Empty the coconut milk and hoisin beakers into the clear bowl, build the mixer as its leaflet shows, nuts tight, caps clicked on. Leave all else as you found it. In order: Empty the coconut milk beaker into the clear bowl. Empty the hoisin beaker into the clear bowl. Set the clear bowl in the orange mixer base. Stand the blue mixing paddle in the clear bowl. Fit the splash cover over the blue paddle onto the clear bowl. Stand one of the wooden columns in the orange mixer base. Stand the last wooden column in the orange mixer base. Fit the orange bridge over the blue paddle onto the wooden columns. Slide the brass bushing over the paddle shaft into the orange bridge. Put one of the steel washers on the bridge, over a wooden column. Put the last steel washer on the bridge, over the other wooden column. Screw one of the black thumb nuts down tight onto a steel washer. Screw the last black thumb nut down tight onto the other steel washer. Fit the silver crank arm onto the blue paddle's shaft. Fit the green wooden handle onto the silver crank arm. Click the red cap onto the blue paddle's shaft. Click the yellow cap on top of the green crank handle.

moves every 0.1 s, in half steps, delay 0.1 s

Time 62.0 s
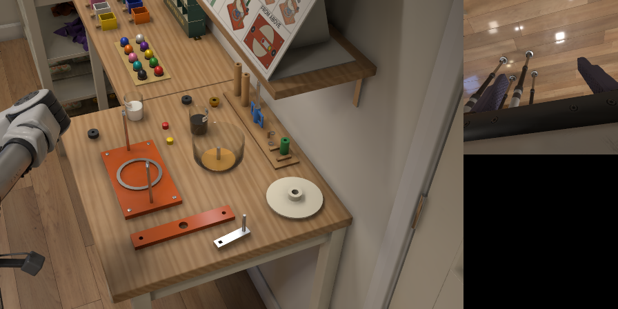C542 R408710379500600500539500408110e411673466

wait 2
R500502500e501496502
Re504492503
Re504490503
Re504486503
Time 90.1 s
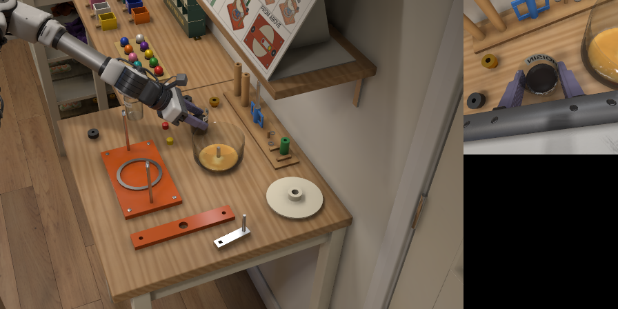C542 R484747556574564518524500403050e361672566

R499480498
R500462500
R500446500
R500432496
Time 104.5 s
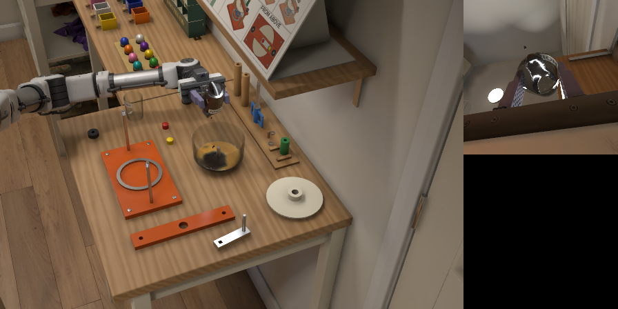C542 R492705521531473409595500532050e386724556

hold
hold
hold
hold
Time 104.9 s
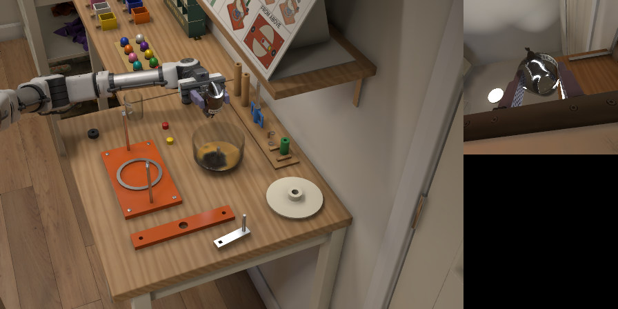C542 R492705521531473409595500532050e386724556

hold
hold
hold
hold
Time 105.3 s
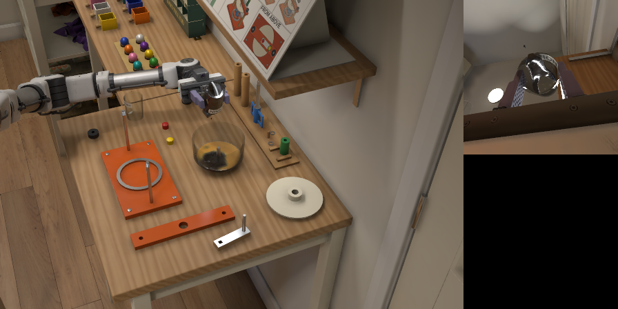C542 R492705521531473409595500532050e386724556

hold
hold
hold
hold
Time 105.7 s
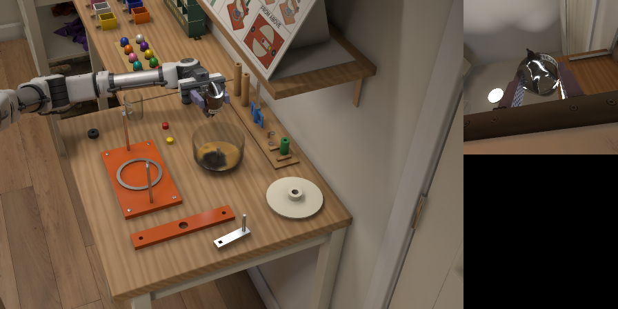C542 R492705521531473409595500532050e386724556

hold
hold
R501510497509498500500
R504522494521496501500
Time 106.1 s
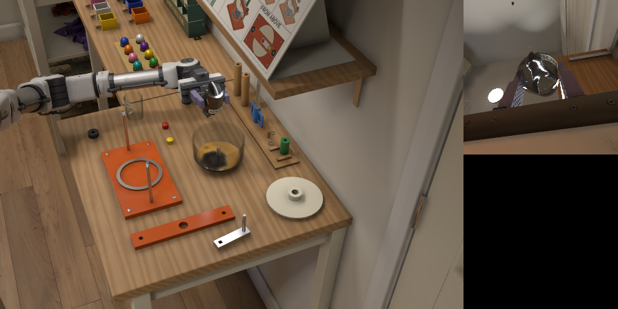C542 R492705521531473409595500532050e386724556

R504536489536492500500
R505546487549488500500
R504550485557486499500
R506546484558488496500e475442526
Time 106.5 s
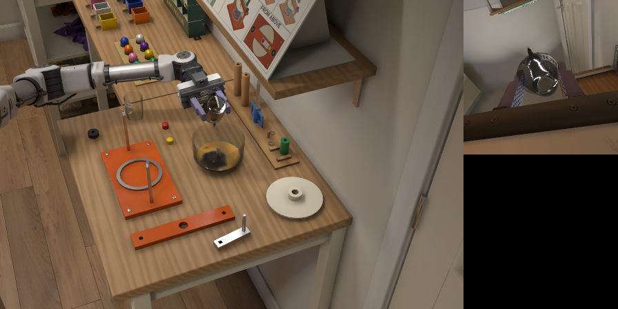C542 R493713518537499407592489537050e383719559

R505542482558490492500
R504536480557494490500
R504530480556496488500
R502524481558498487500
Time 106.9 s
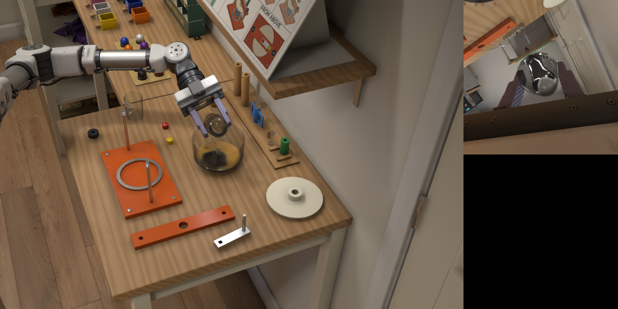C542 R494722514544534417588468534050e378708564

R501518484557500485500
R502512486556504482500
R501508488555506480500
R499506489555508480500
